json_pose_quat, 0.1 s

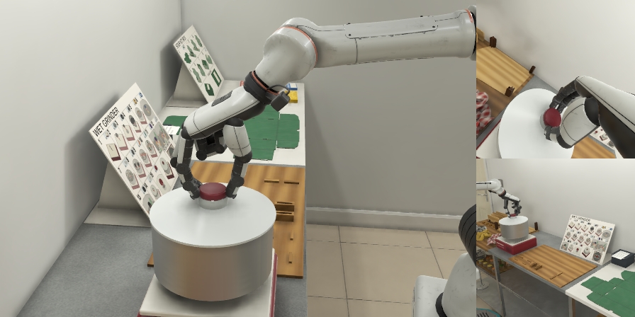R 577 137 1075, 2 0 -100, 98 18 2, 42, tips 21 32 176, 34 96 178, 9 96 177, -14 60 79, -31 59 72. Base. Camera 264 991 1541, 27 -87 -41, -95 -30 1
{"arm": {"position": [0.577, 0.137, 1.075], "rotation": [0.007, 0.639, 0.769, 0.004], "gripper": 0.042, "thumb": [0.021, 0.032, 0.176], "index": [0.034, 0.096, 0.178], "middle": [0.009, 0.096, 0.177], "ring": [-0.014, 0.060, 0.079], "little": [-0.031, 0.059, 0.072]}, "base": [0.000, 0.000, 0.000]}

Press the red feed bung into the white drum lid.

{"arm": {"position": [0.576, 0.137, 1.073], "rotation": [0.004, 0.639, 0.769, 0.000], "gripper": 0.027, "thumb": [0.025, 0.069, 0.166], "index": [0.031, 0.077, 0.173], "middle": [0.008, 0.079, 0.172], "ring": [-0.014, 0.061, 0.079]}}
